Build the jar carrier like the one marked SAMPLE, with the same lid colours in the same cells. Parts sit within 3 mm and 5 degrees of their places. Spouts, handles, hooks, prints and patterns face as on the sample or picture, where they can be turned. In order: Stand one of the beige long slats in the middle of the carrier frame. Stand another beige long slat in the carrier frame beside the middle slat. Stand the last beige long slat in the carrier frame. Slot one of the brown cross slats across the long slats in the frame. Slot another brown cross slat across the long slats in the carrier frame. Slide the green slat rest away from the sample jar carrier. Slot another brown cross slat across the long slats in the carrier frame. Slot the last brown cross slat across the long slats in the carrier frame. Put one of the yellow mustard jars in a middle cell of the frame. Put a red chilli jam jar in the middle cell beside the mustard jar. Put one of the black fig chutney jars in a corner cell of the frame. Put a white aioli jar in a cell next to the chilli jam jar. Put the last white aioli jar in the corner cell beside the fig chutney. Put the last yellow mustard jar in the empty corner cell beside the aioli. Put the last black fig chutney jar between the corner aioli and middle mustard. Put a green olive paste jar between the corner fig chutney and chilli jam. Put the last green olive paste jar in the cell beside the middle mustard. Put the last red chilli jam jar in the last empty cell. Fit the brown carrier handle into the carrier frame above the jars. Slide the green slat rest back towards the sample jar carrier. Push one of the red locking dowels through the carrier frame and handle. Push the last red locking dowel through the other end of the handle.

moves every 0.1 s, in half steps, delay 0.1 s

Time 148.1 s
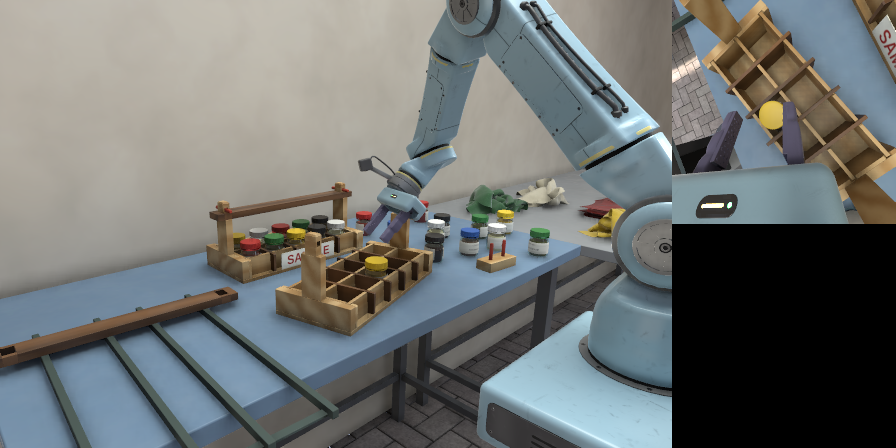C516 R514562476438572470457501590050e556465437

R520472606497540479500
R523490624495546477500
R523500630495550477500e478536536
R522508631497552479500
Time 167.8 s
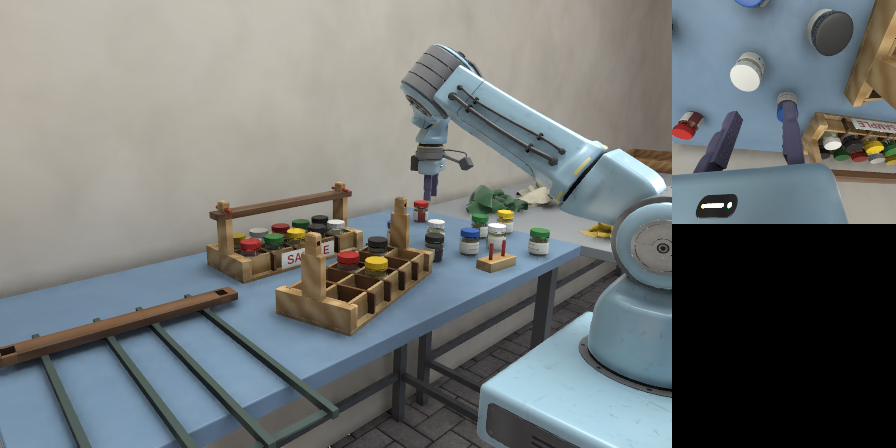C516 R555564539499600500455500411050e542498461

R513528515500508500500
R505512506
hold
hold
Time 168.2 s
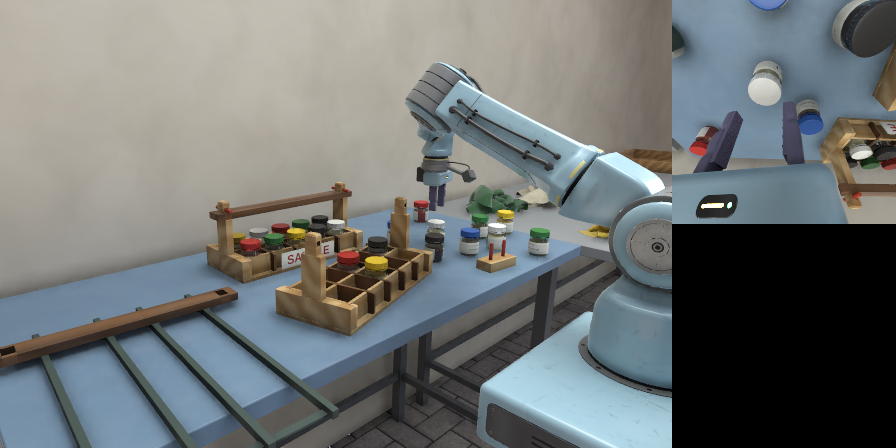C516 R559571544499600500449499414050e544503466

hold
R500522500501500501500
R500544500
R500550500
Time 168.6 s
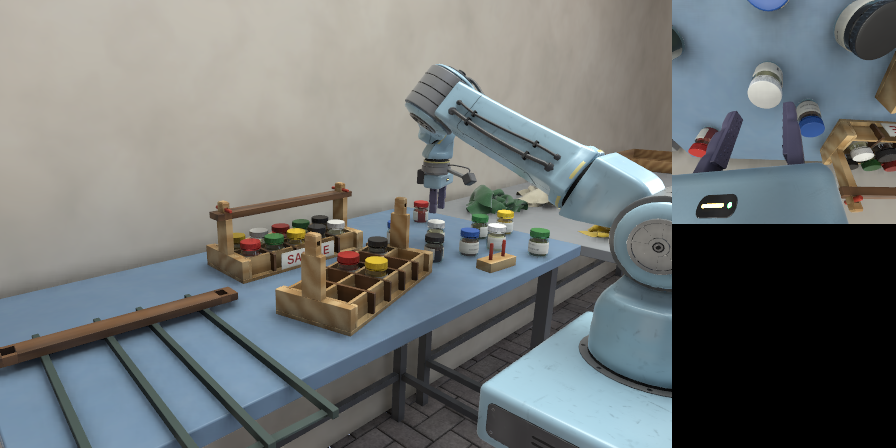C516 R559576544498600500449500414050e543506466

R500542500
R501532501
R501522504
R503510503
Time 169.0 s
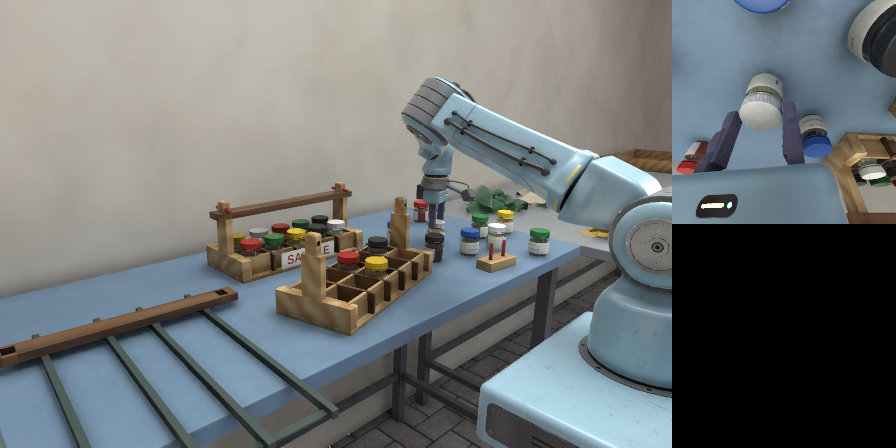C516 R559583544498600500449500414050e543510468

hold
hold
R500500500501500499460
R500500500501500499460
R500500500500500500460
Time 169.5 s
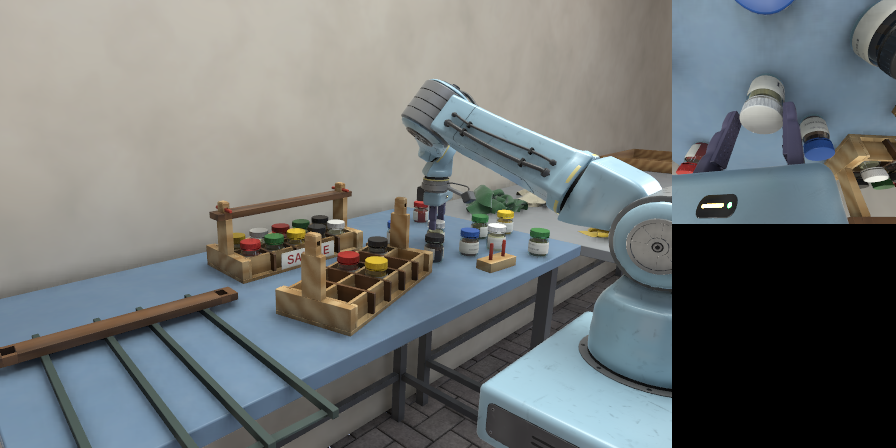C516 R559583544499600501449500414046e542510468

R500500500500500500490
R500496500500500500490
R499478501500500500490
R499452501
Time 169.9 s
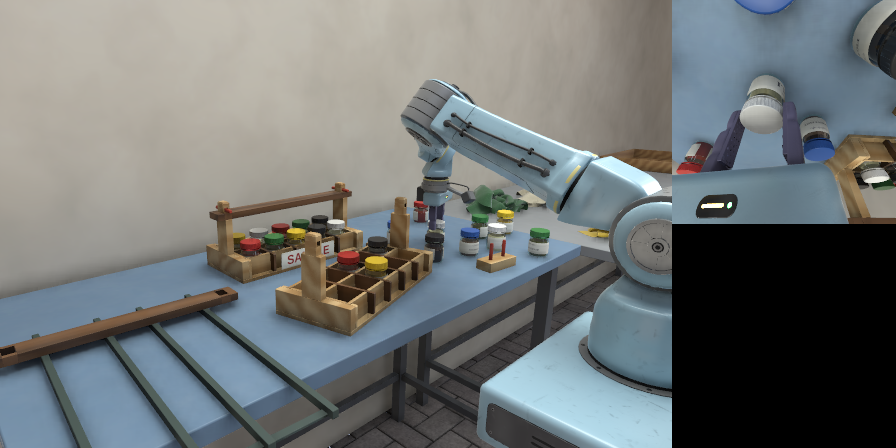C516 R559583544499600501449500414044e542510468

R500418500
R500396500
R500388500
R496396496500496500500
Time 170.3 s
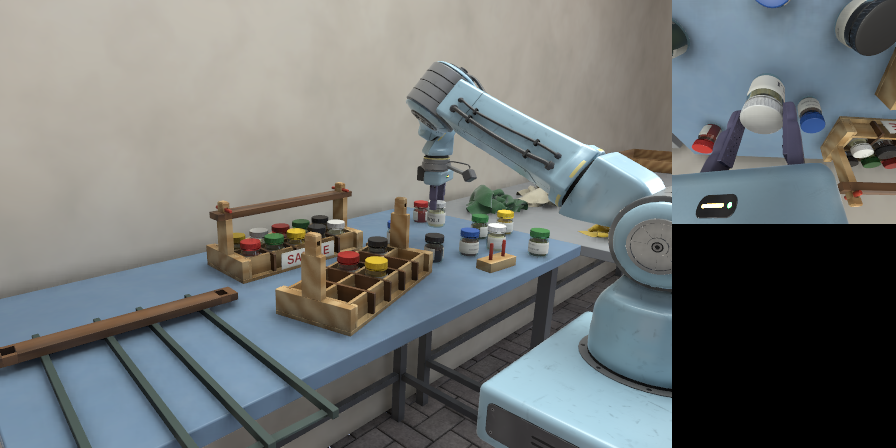C516 R559567544499600501449500414044e545501466

R481416476500484500500
R464432451500468500500
R447448427500452500500
R438462413499444499500e456454416
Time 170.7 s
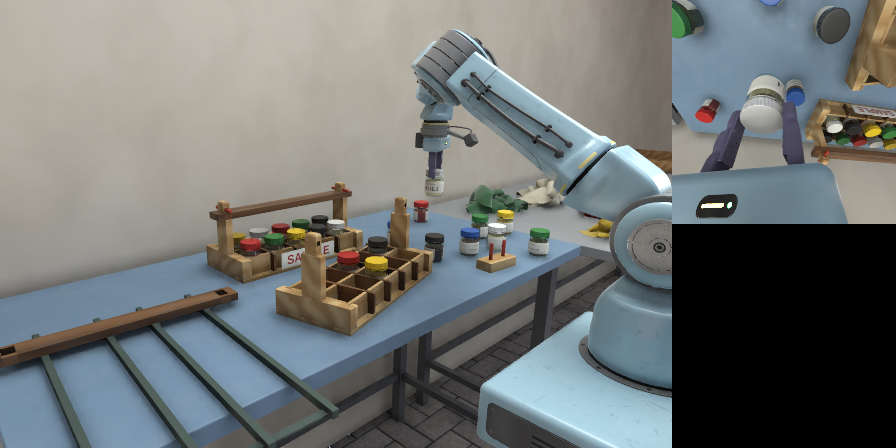C516 R554547537499600501464501407044e544487454

R431470406499440499500
R430478404500438500500
R431486403500438500500
R430490404500438500500
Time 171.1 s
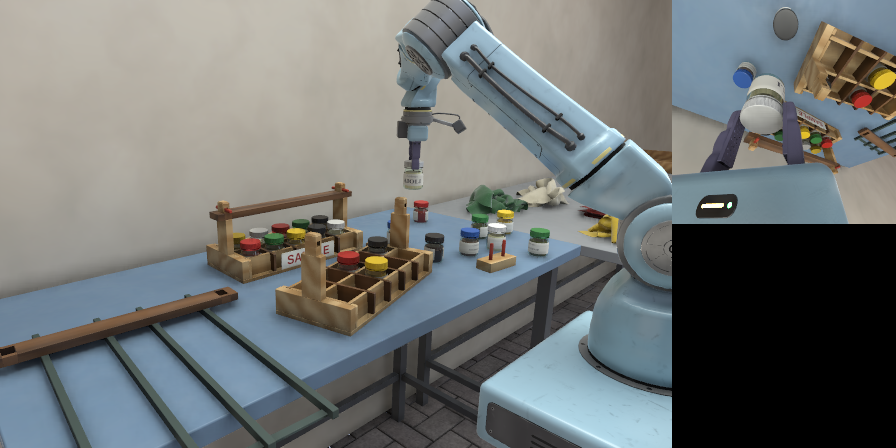C516 R541541519499600501504501400044e538479438

R428494403500438500500
R431496403500438500500
R431500406500438500500
R430504404500438500500
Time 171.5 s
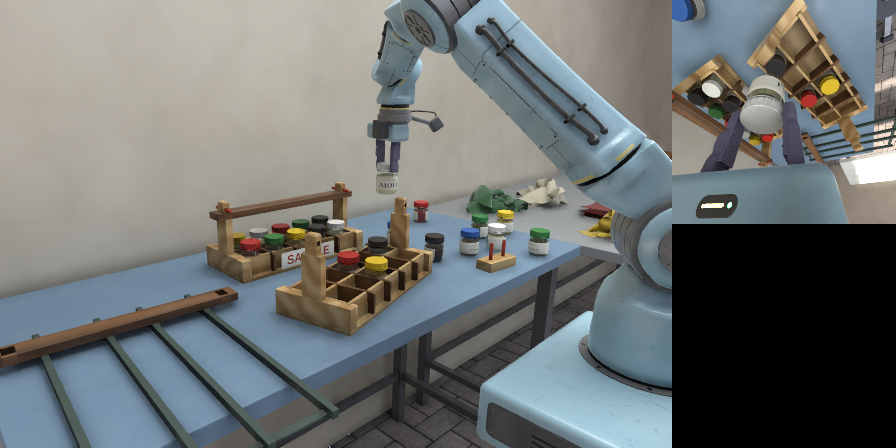C516 R524540495499600500554501416044e534471414

R428510403500438500500
R430518404500438500500e495494429
R435528410500442500500
R442540418500448500500
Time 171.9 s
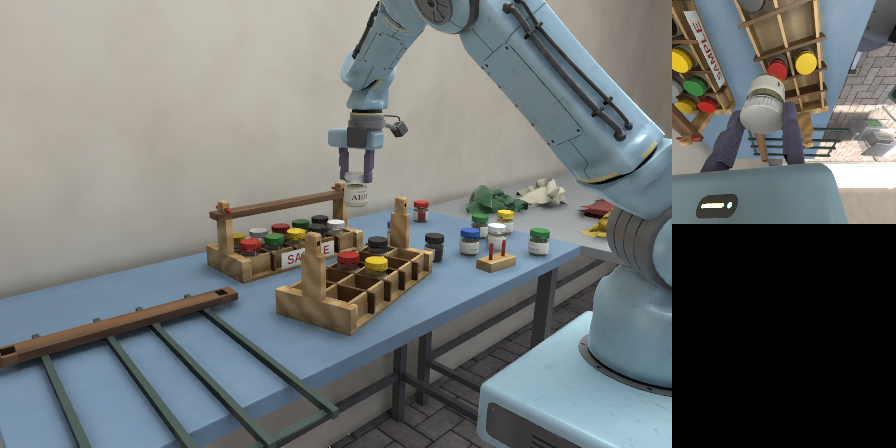C516 R509543474499600500587501450044e534469398

R460554444500464500500
R480566472500482500500
R492576491
R499578499500498500500
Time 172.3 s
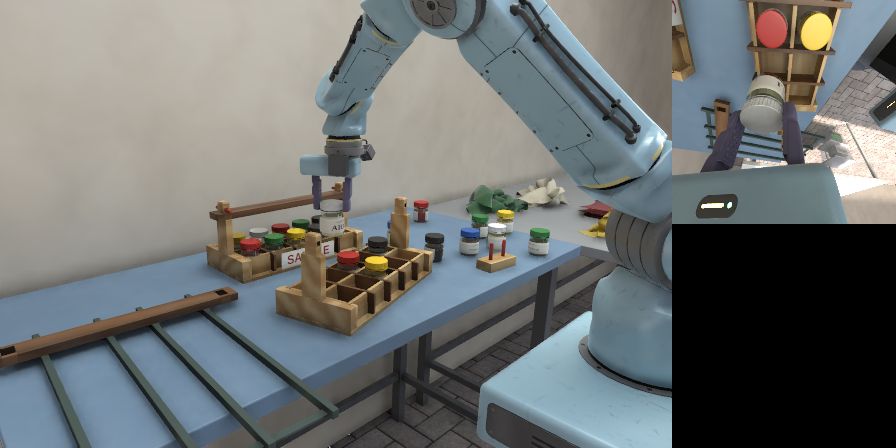C516 R501554463499600500596501471044e531472394

R500566500
R501546499
R501522499
hold
